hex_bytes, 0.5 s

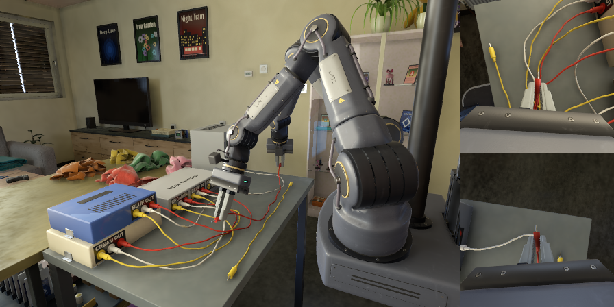R 218 342 1181, 10 91 39, 97 0 -25, 11. L -32 342 687, -28 92 -28, -70 1 72, 11. Base. Camera 1180, 0 24 97, 100 2 0

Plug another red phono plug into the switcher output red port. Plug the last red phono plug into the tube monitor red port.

8B148265C9EF80A3CDFFF689C7357164D801C09FFF800800800
